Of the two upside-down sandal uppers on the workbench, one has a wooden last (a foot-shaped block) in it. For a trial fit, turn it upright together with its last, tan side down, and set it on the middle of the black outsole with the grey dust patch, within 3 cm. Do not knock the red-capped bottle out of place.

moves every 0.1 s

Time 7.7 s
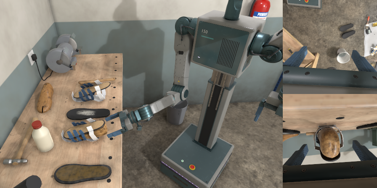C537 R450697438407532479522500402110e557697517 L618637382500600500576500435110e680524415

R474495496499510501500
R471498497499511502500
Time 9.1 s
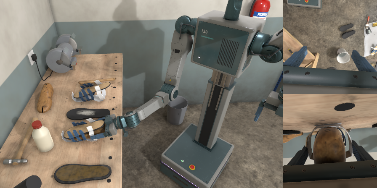C537 R431699435405529493507500400097e540691510 L618637382500600500576500435110e680524415

R500499502499500500490
R500499502499500500490
R500499502500500500490
R500499501500500500500
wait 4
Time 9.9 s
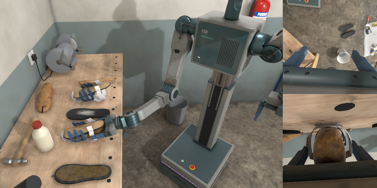C537 R431699435405529493507500400097e540691510 L618637382500600500576500435110e680524415

hold
R500498502
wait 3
R501488502
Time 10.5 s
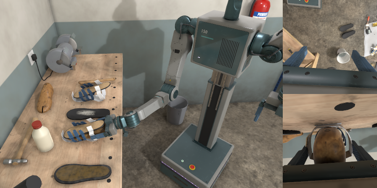C537 R431699435405530493507500400097e540691510 L618637382500600500576500435110e680524415

R502476503
R504459502
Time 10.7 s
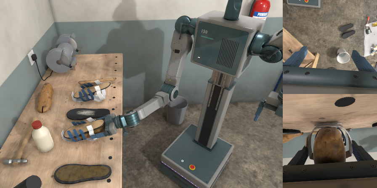C537 R432697435405530493507500400097e540691510 L618637382500600500576500435110e680524415

R505449502
R505449501
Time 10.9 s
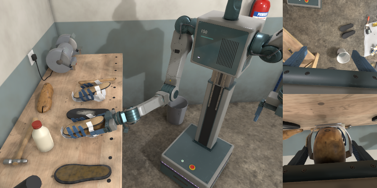C537 R432689435405530493507500400097e540690509 L618637382500600500576500435110e680524415

R504457502
R503472502
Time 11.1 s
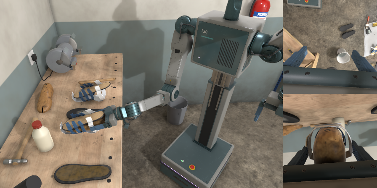C537 R433682435405530493507500400097e540689507 L618637382500600500576500435110e680524415

hold
hold
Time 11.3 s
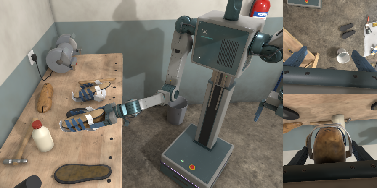C537 R433679435405530493507500400097e540689507 L618637382500600500576500435110e680524415

hold
hold
